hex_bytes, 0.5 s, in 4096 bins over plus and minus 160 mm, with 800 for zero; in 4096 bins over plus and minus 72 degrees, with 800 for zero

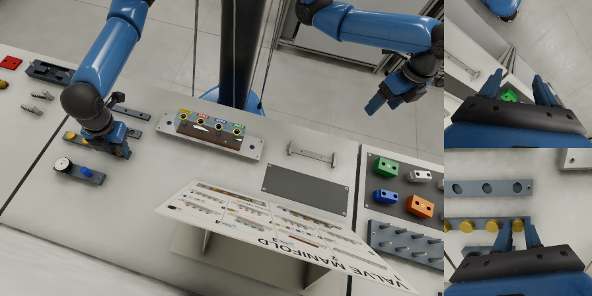R -269 656 312, 0 100 0, 99 0 -14, 28. L 461 568 414, 0 100 0, 95 0 30, 64. Base. Camera 1534, 3 90 44, 100 -3 0

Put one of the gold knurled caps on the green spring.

809824790800800800FF3800800800800800800524800800800
